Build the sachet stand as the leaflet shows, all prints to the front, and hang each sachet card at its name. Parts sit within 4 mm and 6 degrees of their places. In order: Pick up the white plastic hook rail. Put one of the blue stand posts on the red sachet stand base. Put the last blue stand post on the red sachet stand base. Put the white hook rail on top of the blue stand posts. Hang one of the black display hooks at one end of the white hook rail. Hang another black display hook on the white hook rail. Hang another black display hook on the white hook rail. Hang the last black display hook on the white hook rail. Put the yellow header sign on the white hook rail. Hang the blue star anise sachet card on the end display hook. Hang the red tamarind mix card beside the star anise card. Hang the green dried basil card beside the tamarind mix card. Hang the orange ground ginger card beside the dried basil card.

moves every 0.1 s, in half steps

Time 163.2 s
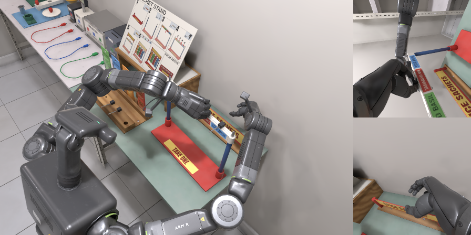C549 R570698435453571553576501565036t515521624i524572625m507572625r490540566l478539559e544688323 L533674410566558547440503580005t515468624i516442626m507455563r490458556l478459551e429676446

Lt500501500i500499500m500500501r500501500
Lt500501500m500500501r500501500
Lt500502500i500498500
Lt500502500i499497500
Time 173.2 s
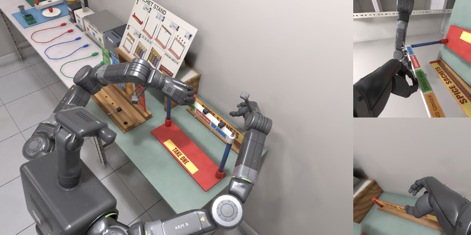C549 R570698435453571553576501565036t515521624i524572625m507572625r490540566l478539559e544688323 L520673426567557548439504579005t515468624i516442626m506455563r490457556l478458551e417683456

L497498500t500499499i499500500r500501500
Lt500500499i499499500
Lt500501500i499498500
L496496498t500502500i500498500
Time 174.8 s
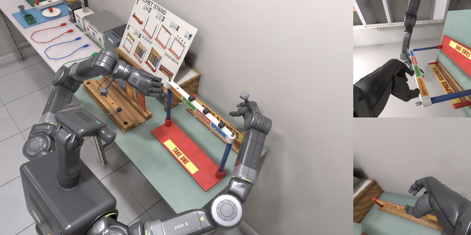C549 R570698435453571553576501565036t515521624i524572625m507572625r490540566l478539559e544688324 L492672432573555541445513582026t515481624i515424626m506457574r490460566l478460559e391692464

L406580561l501501501e367574503
L407586556
L409590552503498500500
L412592549504496502500
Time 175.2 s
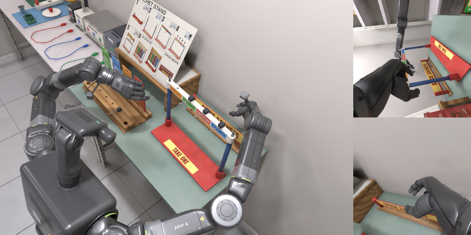C549 R569698435453571553576501565036t515521624i524572625m507572625r490540566l478539559e544688323 L474688444573554541444513582026t515481624i515424626m506457574r490460566l479461560e365705462

L413596547505494504500
L412596542505494507500
L413594539505494507500
L415594535505492507500
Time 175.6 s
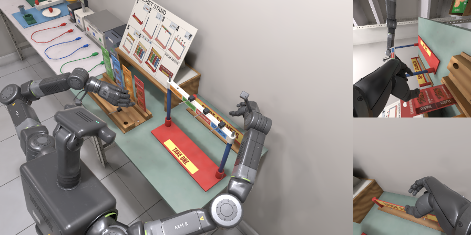C549 R569698435453571553576501565036t515521624i524572625m507572625r490540566l478539559e544688324 L455709454570555546440508580026t515481624i515424626m506457574r490460566l479461560e338707449

L417590532506492508500
L419586528506492508500
L423578523506494508500e442466428
L435566519505494507500
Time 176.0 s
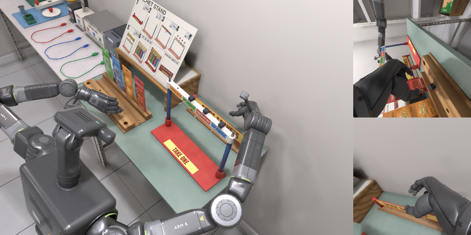C549 R569698435453571553576501565036t515521624i524572625m507572625r490540566l478539559e544688324 L441724459565556551436504577026t515481624i515424626m506457574r490460566l479461560e322698432

L450548513503496505500
L469530507
L485512503501498502500
hold
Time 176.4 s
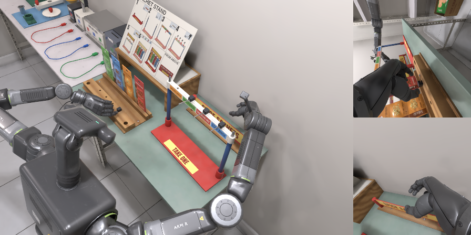C549 R569698435454571553576501565036t515521624i524572625m507572625r490540566l478539559e544688324 L434732461563557553435501576026t515481624i515424626m506457574r490460566l479461560e318696427

hold
hold
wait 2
L501498494
L503498493
